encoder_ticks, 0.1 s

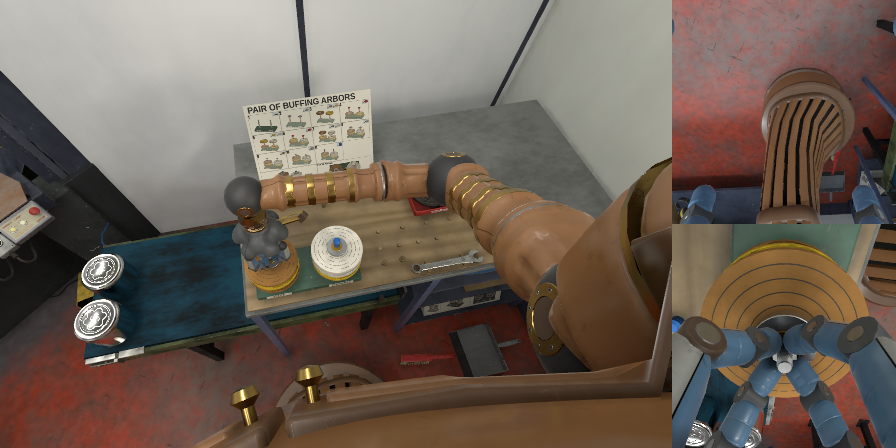R joints 26 53 -100 105 -129 91 123, 508 48 163, 0 0 -100, -75 66 0, 15, tips 0 -16 177, 16 -3 176, -3 18 178, -18 3 178. L joints 43 72 94 128 107 98 -135, -32 669 359, 0 0 -100, 82 58 0, 195, tips 0 110 179, 110 0 179, 0 -110 179, -110 0 179. Torso joints 642. Base. Head -17 60. Camera 99 -15 989, 47 -15 -87, -29 -96 0
2348,2647,909,3244,585,3084,3450,15,0,-16,177,16,-3,176,-3,18,178,-18,3,178,2535,2866,3120,3508,3264,3162,506,195,0,110,179,110,0,179,0,-110,179,-110,0,179,642,0,0,2048,1853,2733

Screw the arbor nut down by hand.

2345,2653,906,3241,591,3079,3424,1,0,-16,177,15,-2,175,1,17,177,-17,2,177,2536,2867,3120,3508,3264,3162,506,195,0,110,179,110,0,179,0,-110,179,-110,0,179,642,0,0,2048,1853,2733
